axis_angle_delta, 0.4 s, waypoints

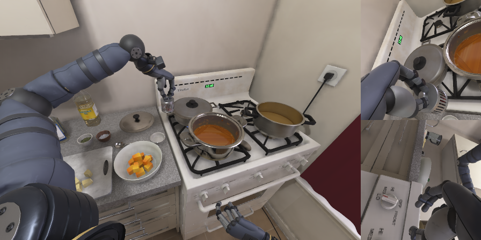R 401 15 882, 69 69 -22, -63 72 28, 34, tips 15 22 124, 24 72 126, 6 71 125, -10 40 66, -21 39 60. L 533 371 1194, 0 -1 -100, -98 20 0, 6, tips 14 -40 124, 23 -59 125, 6 -63 125, -10 -43 56, -22 -42 51. Base. Head 32 38. Camera 124 46 1474, 67 42 -61, 53 -85 0

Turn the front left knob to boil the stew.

right position: -3.8 2.4 -4.8; rotation: -0.21 -0.62 0.75 10.7; thumb: 0.0 0.0 0.0; index: 0.0 0.0 -0.1; middle: 0.0 0.0 0.0; ring: 0.0 0.0 0.0; little: 0.0 0.0 0.0
left position: 0.0 0.0 0.0; gripper: 0.0; thumb: 0.3 -1.9 -0.8; index: -0.2 0.8 -0.3; middle: 0.0 1.0 -0.5; ring: 0.0 0.0 0.0; little: 0.1 0.1 0.1
base: 0.0 0.0 0.0
